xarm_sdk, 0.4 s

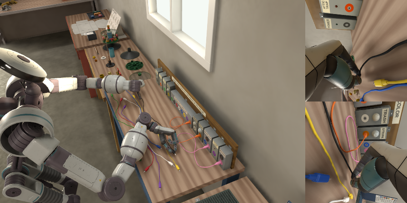R 776 -252 41, 3 -78 -63, 100 1 3, 0, tips 21 42 153, 25 71 155, 9 54 87. L 757 487 40, -33 70 -63, -89 -45 -3, 0, tips 21 -44 153, 24 -72 156, 8 -54 85. Base. Camera 375 -1187 1194, 24 76 -61, 93 -35 -7
right.set_servo_cartesian([776.0, -251.9, 41.4, 177.4, 51.0, 88.7])
right.set_gripper_position(0)
right.move_thumb(21.0, 41.9, 153.1)
right.move_index(24.6, 70.6, 155.4)
right.move_middle(9.0, 53.6, 86.6)
left.set_servo_cartesian([757.0, 486.8, 40.3, -177.0, 50.7, -61.0])
left.set_gripper_position(0)
left.move_thumb(20.8, -43.8, 153.4)
left.move_index(24.1, -72.1, 156.1)
left.move_middle(8.5, -53.8, 85.5)
base.move(0.0, 0.0, 0.0)

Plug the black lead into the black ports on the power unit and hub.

right.set_servo_cartesian([776.5, -250.9, 43.4, 177.5, 51.1, 89.2])
right.move_thumb(22.2, 48.2, 151.3)
right.move_index(25.5, 63.6, 153.3)
right.move_middle(9.0, 53.5, 80.8)
left.set_servo_cartesian([757.8, 486.5, 42.2, -177.1, 50.7, -62.0])
left.move_thumb(22.8, -52.0, 151.3)
left.move_index(25.4, -63.2, 153.7)
left.move_middle(8.5, -54.4, 81.4)
base.move(0.0, 0.1, 0.0)
